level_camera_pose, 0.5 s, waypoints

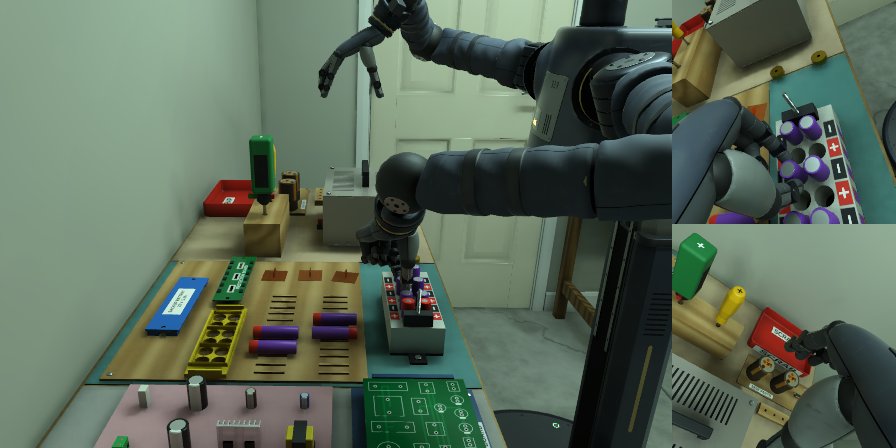R 35 143 1182, 0 100 0, -100 0 6, 96, tips 15 -12 123, 21 106 124, 4 106 125, -13 107 122, -28 104 102. L 101 366 738, 15 99 8, 25 4 -97, 6, tips 14 -32 125, 15 -61 126, 7 -44 68, -10 -42 60, -21 -40 55. Base. Camera 430, 0 35 94, 100 -1 0
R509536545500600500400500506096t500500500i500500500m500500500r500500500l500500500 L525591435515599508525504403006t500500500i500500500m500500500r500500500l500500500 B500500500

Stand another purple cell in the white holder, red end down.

L525592435515599508525504403013t501504500i500495500m500500501r500501501 B500500501
